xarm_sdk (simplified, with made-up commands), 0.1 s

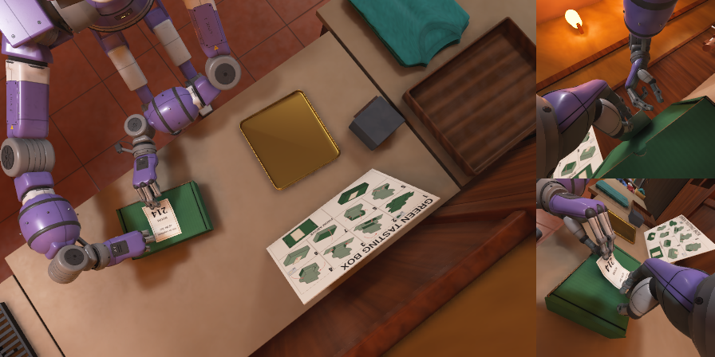R 614 -289 113, 0 0 -100, 20 98 0, 18, tips 15 30 124, 23 63 125, 6 63 125, -10 40 66. L 545 -203 119, 83 -18 -53, -49 23 -84, 0, tips 16 -36 124, 23 -49 124, 6 -46 125, -10 -43 56. Base. Camera 789 25 1179, -13 8 -99, 52 85 0
right.set_servo_cartesian([613.5, -289.1, 113.2, -180.0, 0.0, 168.5])
right.set_gripper_position(161)
right.move_thumb(14.8, 30.2, 124.3)
right.move_index(23.4, 63.2, 125.4)
right.move_middle(6.3, 63.5, 125.1)
right.move_ring(-10.1, 40.4, 65.9)
left.set_servo_cartesian([545.1, -203.3, 118.7, -122.1, 5.8, -106.1])
left.set_gripper_position(0)
left.move_thumb(15.5, -36.3, 123.5)
left.move_index(22.8, -49.4, 124.2)
left.move_middle(5.7, -46.1, 125.0)
left.move_ring(-9.8, -42.7, 56.1)
base.move(0.0, 0.0, 0.0)

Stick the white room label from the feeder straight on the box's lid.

right.set_servo_cartesian([613.5, -289.2, 112.9, -180.0, 0.0, 168.5])
right.set_gripper_position(162)
right.move_thumb(14.5, 30.8, 124.5)
right.move_index(23.4, 63.5, 125.5)
right.move_middle(6.6, 63.1, 125.7)
right.move_ring(-10.1, 40.6, 66.1)
left.set_servo_cartesian([545.2, -203.3, 118.6, -122.2, 5.8, -106.1])
left.move_thumb(15.6, -44.5, 121.0)
left.move_index(21.9, -45.8, 122.6)
left.move_middle(5.3, -41.0, 122.3)
left.move_ring(-9.8, -42.1, 56.2)
base.move(0.0, -0.1, 0.0)
